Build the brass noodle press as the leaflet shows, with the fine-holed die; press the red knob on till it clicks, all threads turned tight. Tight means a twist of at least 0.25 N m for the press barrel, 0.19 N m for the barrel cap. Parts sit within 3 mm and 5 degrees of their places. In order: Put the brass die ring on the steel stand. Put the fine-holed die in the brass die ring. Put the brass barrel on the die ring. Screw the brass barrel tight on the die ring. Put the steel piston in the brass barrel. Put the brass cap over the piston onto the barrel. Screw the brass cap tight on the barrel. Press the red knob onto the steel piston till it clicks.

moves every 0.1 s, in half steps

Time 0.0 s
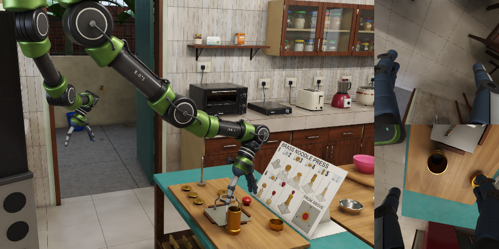C515 R550651555500600500574500568126t500425646i512574647m488574647e490566531 L357651711500600500427500432126t500575645i512426647m488426647e360575639

R497498498 L500498497
B503497500
B512489500
B524479501
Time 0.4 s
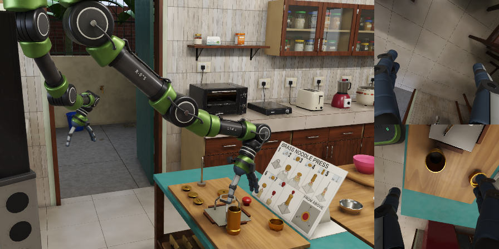C515 R553650555501600500574500568126t500425646i512574647m488574647e493566531 L360651711501600500427500432126t500575645i512426647m488426647e363575640

R510504497 B534470501
B540464501
B542462501
B540465501
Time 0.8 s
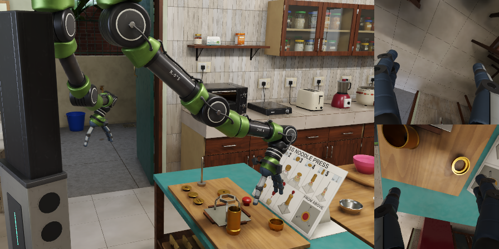C515 R579652556499600500573501568126t500425646i512574647m488574647e515565532 L385651712499600500427499432126t500575645i512426647m488426647e385575640

B533471501
B522480500
B510491500
hold
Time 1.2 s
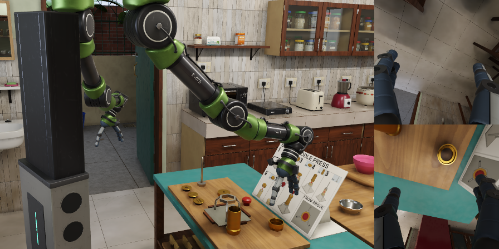C515 R590652556499600500573501568126t500425646i512574647m488574647e528567531 L396651712499600500427500432126t500575645i512426647m488426647e398576640

hold
hold
hold
hold
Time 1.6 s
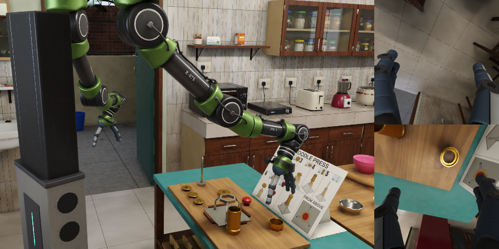C515 R588650557500600500573500568126t500425646i512574647m488574647e528566532 L393651712500600500427500432126t500575645i512426647m488426647e398575640

hold
hold
hold
hold
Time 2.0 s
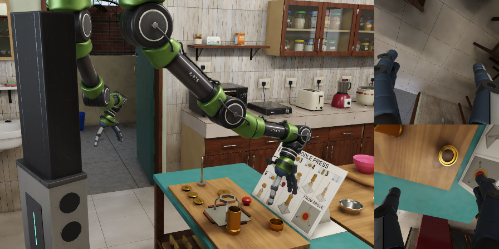C515 R589651556500600500573500568126t500425646i512574647m488574647e528566532 L395651712500600500427500432126t500575645i512426647m488426647e398575640

hold
hold
hold
R500502500500484500500t500506500i500494500m500494500
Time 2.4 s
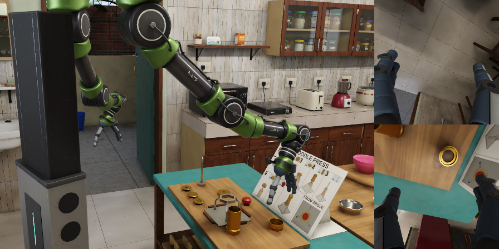C515 R588651557500600500573500568126t500425646i512573647m488573647e528566532 L394651712500600500427500432126t500575645i512426647m488426647e398575640

R499504502500466500500t500512500i500488500m500488500
R500508507500444500500t500511500i500489500m500489500 L498498496
R501510516500424500500t500511499i500490499m500490499
R503516522500406500500t500511499i500489499m500489499
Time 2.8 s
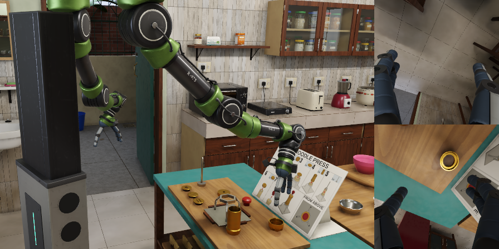C515 R589653559500600500545500589101t500440646i512558647m488558647e527567534 L394651712500600500427500432126t500575645i512426647m488426647e398575640

R504522528500394500500t500511500i500489500m500489500
R506526532500388500500t500509501i500493501m500493501
R506526532500384500500t500503500i500497500m500497500
R506526532501384498500t500509500i500493500m500493500
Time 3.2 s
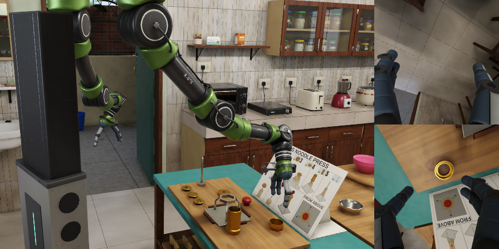C515 R590657565499600500481500598083t500450646i512550647m488550647e521570537 L394651712500600500427500432126t500575645i512426647m488426647e398575640

R504524528501386498500t500519498i500485499m500485499
R504520525501398498500t500499500i500501500m500501500
R504516518500414497500t500492500i500505500m500505500
R502510511501436498500
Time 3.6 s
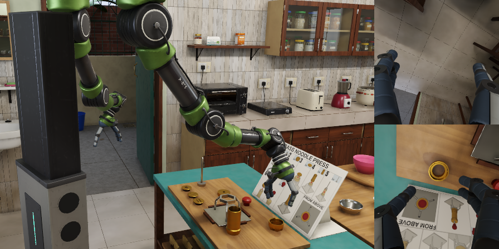C515 R591661569500600500430500571078t500452646i512547647m488547647e513577534 L394651712500600500427500432126t500575645i512426647m488426647e398575640

R501506506501456498500
R500502500500474500500
hold
hold
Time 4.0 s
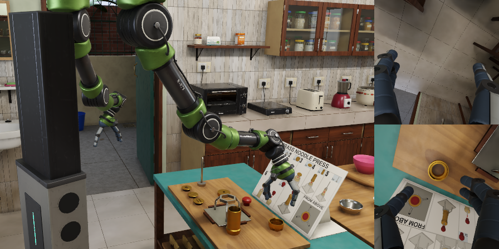C515 R592661570500600499419500559082t500450646i512549647m488549647e510579532 L394651712500600500427500432126t500575645i512426647m488426647e398575640

hold
hold
hold
hold
R498498496
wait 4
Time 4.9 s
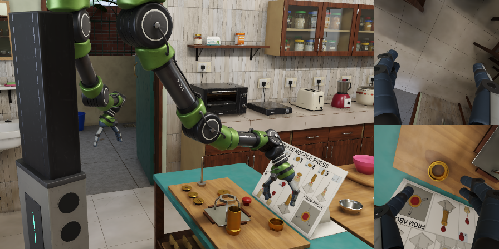C515 R591661569500600500419500559082t500450646i512549647m488549647e510579532 L394651712500600500427500432126t500575645i512426647m488426647e398575640

R500508497e502508501 L500508497e502506504
R500524497e502524501 L500524497e502522504
R498544496e503540502 L500542497e502538504
R500558497e505546504 L500556497e502546507
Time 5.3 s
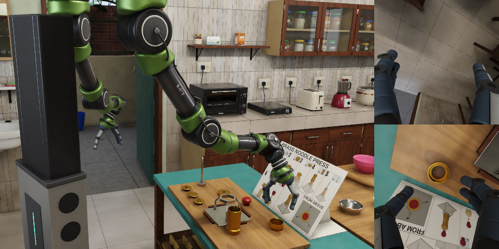C515 R591666569500600500419500559082t500450646i512549647m488549647e510583532 L394656712500600500427500432126t500575645i512426647m488426647e398579640

R500562497e506548505 L500562497e502548507
R500560497e506548505 L500560497e501548506
R500554497e503550502 L500552497e502550504
R498540499e500554500 L500538497e500554500
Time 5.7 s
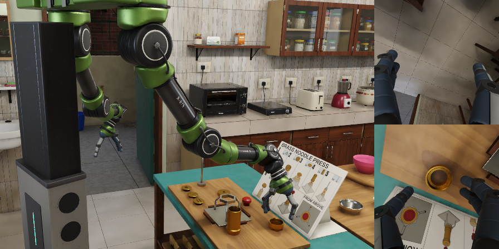C515 R591677569500600499419500559082t500450646i512549647m488549647e510592532 L394667712500600500427500432126t500575645i512426647m488426647e398588641

R498522499e498540499 Le501538498
L500506497
R500500497
hold
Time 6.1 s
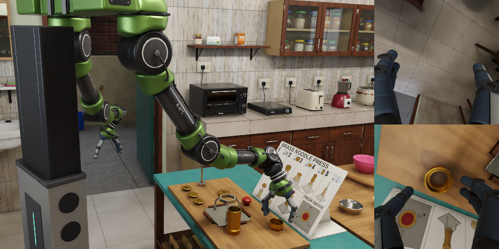C515 R591679569500600500419500559082t500450646i512549647m488549647e510597532 L394668712500600500427500432126t500575645i512426647m488426647e398593640

hold
R497510498t500505500i500495500m500495500
R496520499501500498500
R493528500t500505500i500495500m500495500
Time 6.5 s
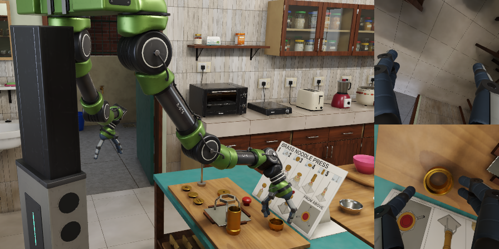C515 R591681569500600500419500559074t500454646i512545647m488545647e510597532 L394668712500600500427500432126t500575645i512426647m488426647e398593640

R493530500t500505500i500495500m500495500
R494526501t500505500i500495500m500495500
R496520499t500505500i500495500m500495500
Rt500505500i500495500m500495500
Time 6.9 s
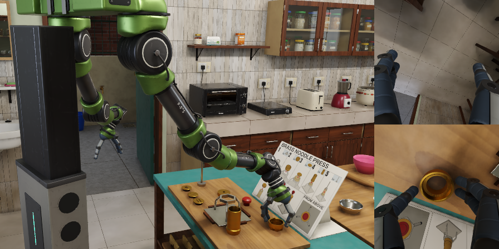C515 R590685570500600500419500559063t500459646i512539647m488539647e511596533 L394668712500600500427500432126t500575645i512426647m488426647e398593640

R500504497500502500500t500505500i500495500m500495500
Rt500505500i500495500m500495500
Rt500505500i500495500m500495500
Rt500500499i500499500m500499500
Rt500505499i500497499m500497499
Rt500510498i500493499m500493499
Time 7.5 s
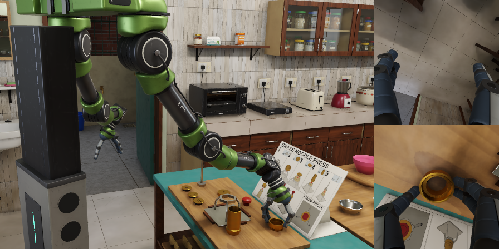C515 R590686570500600500420500560055t500463645i512535647m488535647e512595534 L394668712500600500427500432126t500575645i512426647m488426647e398593640

Rt500515497i500490498m500490498
hold
Ri500489498m500489498
R498490496t500513498
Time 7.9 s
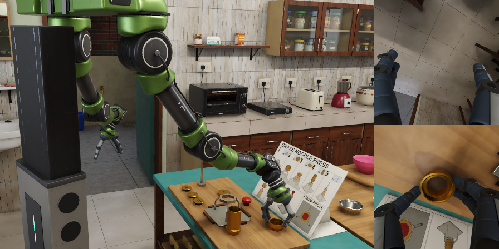C515 R590686570500600500420500560053t500465645i512535646m488535646e512595534 L394668712500600500427500432126t500575645i512426647m488426647e398593640

R498478496
R493454500
R484426505503502500500
R462404514
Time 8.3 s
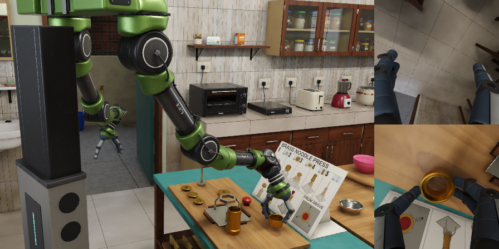C515 R590681570500600500420500560053t500465645i512535646m488535646e508598531 L394668712500600500427500432126t500575645i512426647m488426647e398593640

R441394526500504500500
R418398536500506500500
R401408546500508500500
R390422550499508502500
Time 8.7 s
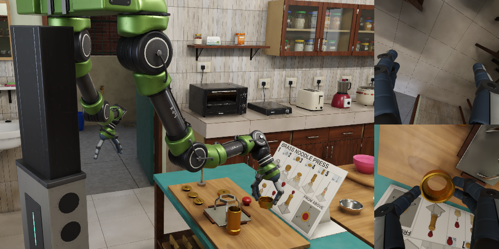C515 R577662576501600501422501563053t500465645i512535646m488535646e498603529 L394668712500600500427500432126t500575645i512426647m488426647e398593640

R382434554500508503500
R378452556500508503500
R375468557500508503500
R387490551499508502500
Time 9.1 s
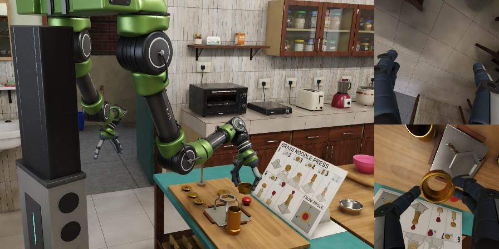C515 R557653586501600501425500566052t500465645i512535646m488535646e489606530 L394668712500600500427500432126t500575645i512426647m488426647e398593640

R413512540500506500500
R445526524500504500500
R472528511
R489520502 L501498496
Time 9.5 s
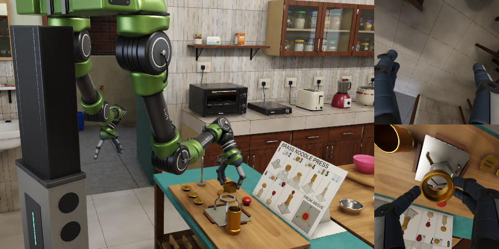C515 R546656591501600500427501568052t500465645i512535646m488535646e485607530 L394668712500600500427500432126t500575645i512426647m488426647e398593640

R496510499
hold
hold
hold
R501500498
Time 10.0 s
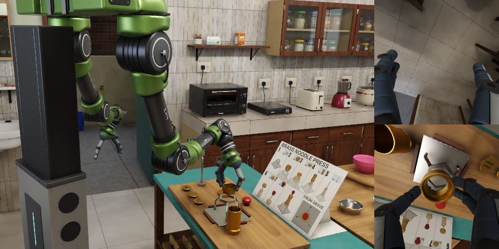C515 R545658592501600500427500568052t500465645i512535646m488535646e485607530 L394669712500600500427500432126t500575645i512426647m488426647e398593640

R500504500500502500500
R499508502
R496510502
R498510503
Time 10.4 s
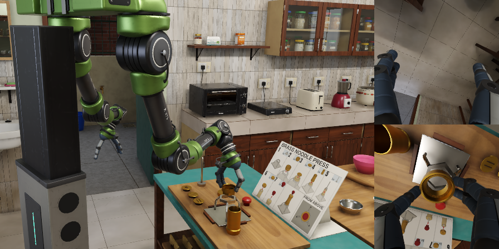C515 R544659592500600500427500569052t500465645i512535646m488535646e485606531 L394669712500600500427500432126t500575645i512426647m488426647e398593640

R498510503
R498510503
R497510500
R498510499
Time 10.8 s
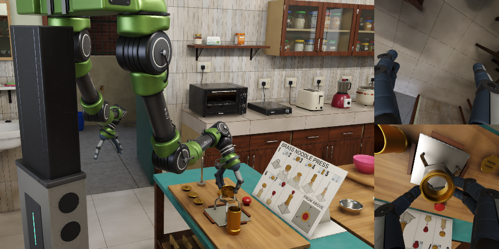C515 R544661593500600500428500569052t500465645i512535646m488535646e485606531 L394669712500600500427500432126t500575645i512426647m488426647e398593640

R498512499
R500514497
R500512497
R500512497
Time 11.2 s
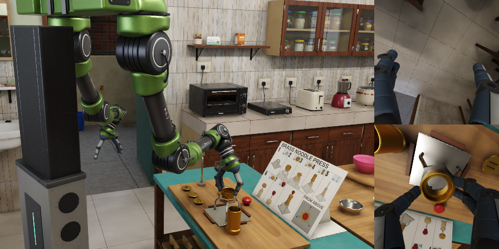C515 R544664593501600500428500569052t500465645i512535646m488535646e485606531 L394669712500600500427500432126t500575645i512426647m488426647e398593640

R500512497
R500512497
R500512497
R500508497
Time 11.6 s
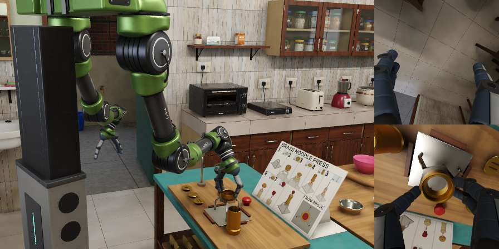C515 R544666593501600500427500569052t500465645i512535646m488535646e485606532 L394669712500600500427500432126t500575645i512426647m488426647e398593640

R500506497
hold
hold
hold
R500500497
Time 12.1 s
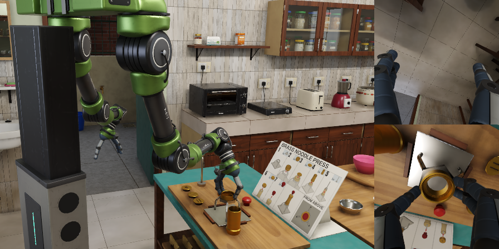C515 R544667593501600500428500569052t500465645i512535646m488535646e485606532 L394669712500600500427500432126t500575645i512426647m488426647e398593640

Rt500506501i500495501m500495501
Rt500490505i500510504m500510504
Rt500472504i500528503m500528503
Rt500467500i500534499m500534499
Rt500471496i500524497m500524497
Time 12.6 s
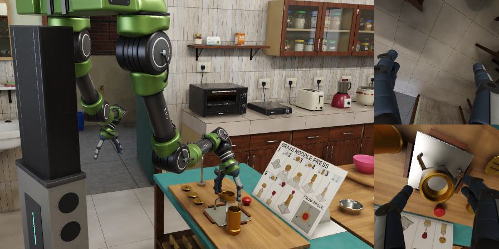C515 R544668593501600500428500569101t500441650i512559650m488559650e486606532 L394669712500600500427500432126t500575645i512426647m488426647e398593640

Rt500484496i500515497m500515497
Ri500508498m500508498
Rm500504499
R500498497t500502499i500498499m500498499
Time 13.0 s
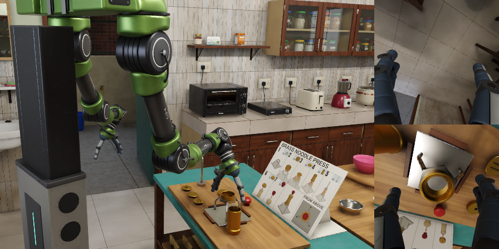C515 R544668593501600500428500569126t500425646i512573647m488573647e486606532 L394669712500600500427500432126t500575645i512426647m488426647e398593640

R500488497t500511500i500489500m500489500
R500476497t500511500i500488500m500489500
R495460504500490500500t500511500i500489500m500489500
R485450514500476500500t500510499i500489499m500490499
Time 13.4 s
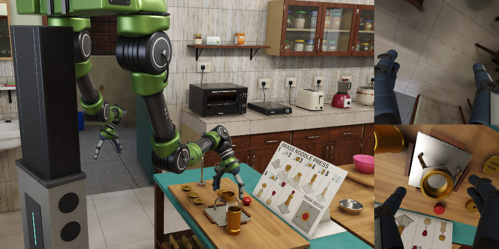C515 R544664594501600500427500568107t500437646i512561647m488561647e485606531 L394669712500600500427500432126t500575645i512426647m488426647e398593640

R461452543500452500500t500510500i500489500m500489500
R437460575500432500500t500511500i500489500m500489500
R416478600500418500500t500512499i500488497m500488498
R408496611502416501500t500511496i500488493m500489494
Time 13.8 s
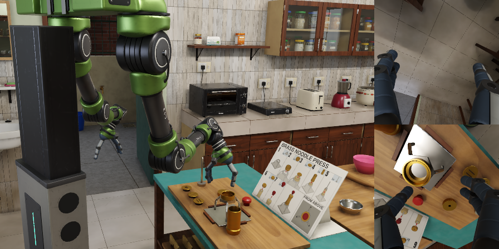C515 R535657605500600500408500539079t500451646i512547646m488547646e482606533 L394668712500600500427500432126t500575645i512426647m488426647e398593640

R404518613502416501500t500512490i500489490m500489490
R406534610502420501500t500506493i500495493m500495493
R412554604502422501500t500504493i500498496m500497495
R418572596502424501500t500502500i500499500m500498500
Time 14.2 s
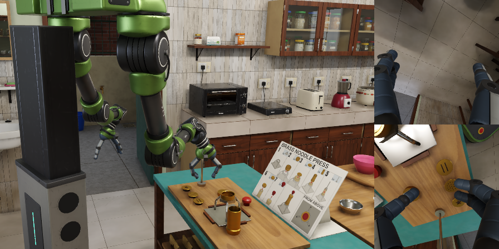C515 R519662624500600500400500491058t500462637i512536637m488537637e478604539 L394669712500600500427500432126t500575645i512426647m488426647e398593640

R434584575502434501500t500501498i500500499m500499499
R452586551502448501500
R471572529502464501500
R486556512503478500500
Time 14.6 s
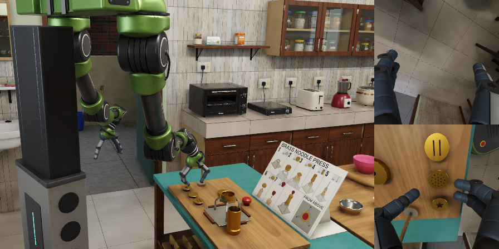C515 R510677635500600499409499458056t500463635i512536636m488536636e476602545 L394669712500600500427500432126t500575645i512426647m488426647e398593640

R495532504
hold
R500504497502498501500
hold
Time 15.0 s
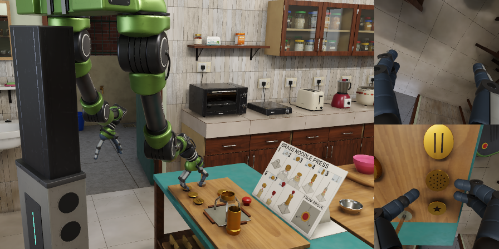C515 R509681636500600500411500454056t500463635i512536636m488536636e476601546 L394669712500600500427500432126t500575645i512426647m488426647e398593640

hold
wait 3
R502496497
hold
hold
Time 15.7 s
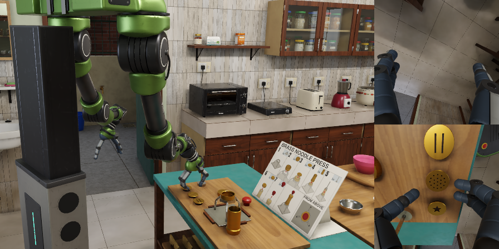C515 R509681636500600500411500454056t500463635i512536636m488536636e476601546 L394669712500600500427500432126t500575645i512426647m488426647e398593640

hold
R498512496
R498528496
R496540495
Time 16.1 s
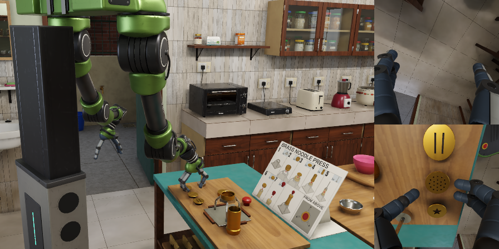C515 R509684636500600500411500454056t500463635i512536636m488536636e476601546 L394669712500600500427500432126t500575645i512426647m488426647e398593640

R496544495
R497536498
R498528499
R500516497
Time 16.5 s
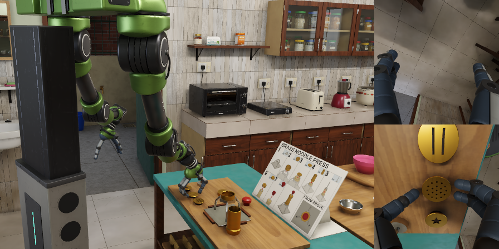C515 R509690636500600500411500454056t500463635i512536636m488536636e477599549 L394669712500600500427500432126t500575645i512426647m488426647e398593640

hold
hold
hold
Rt500504495i500496495m500496495
Rt500505495i500495495
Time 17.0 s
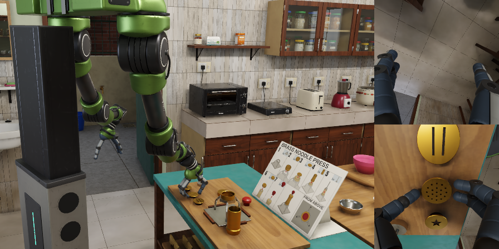C515 R509691636500600500411500454051t500465632i512533633m488533634e477599550 L394669712500600500427500432126t500575645i512426647m488426647e398593640

Rt500505496i500495496m500496496
Rt500504498i500496498m500496498
Rt500504499i500496499
Rt500505500i500495500m500495500
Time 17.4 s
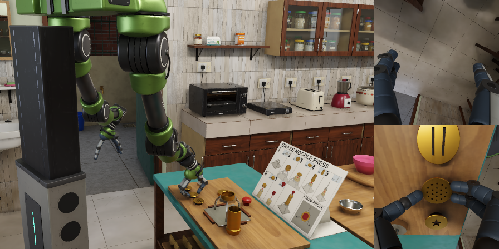C515 R509691636500600500411500454042t500470630i512529630m488529631e477599550 L394669712500600500427500432126t500575645i512426647m488426647e398593640

Rt500505500i500495500m500495500
Rt500499500i500501500m500495500
Rt500503499i500498499m500498499
Rt500504498i500497499m500497498
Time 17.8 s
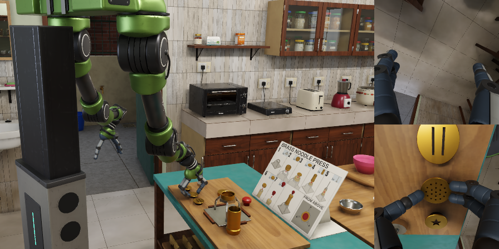C515 R509690636500600500411500454037t500472629i512527630m488526631e477599550 L394669712500600500427500432126t500575645i512426647m488426647e398593640

Ri500498499m500498498
Ri500497499m500497499
hold
Rt500503499
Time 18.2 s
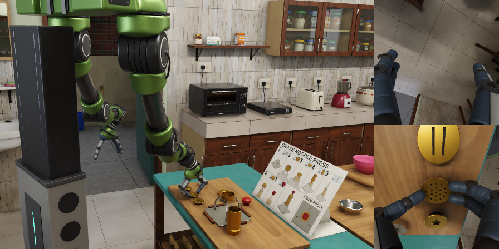C515 R509690636500600500411500454036t500473629i512527630m488527630e477599550 L394669712500600500427500432126t500575645i512426647m488426647e398593640

R500492497
R500480497
R504454491
R513426482500498500500
